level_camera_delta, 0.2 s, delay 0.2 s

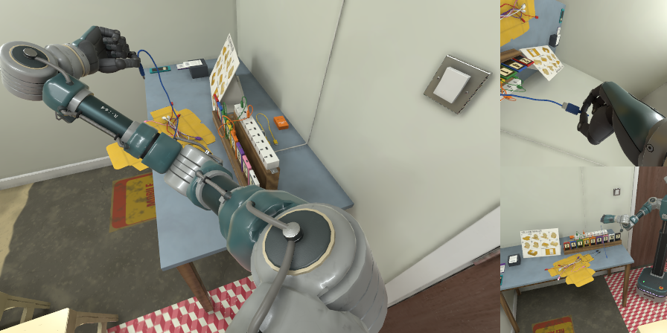R -260 225 562, 84 22 50, -50 -6 86, 0, tips 16 38 106, 20 51 108, 7 45 63, -10 43 56, -22 42 51. Base. Head -64 47. Camera 1514, 0 73 68, 100 0 0

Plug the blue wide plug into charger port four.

R532469537503521497500t503516491i503485490m500500500r500500500l500500500 B500500500
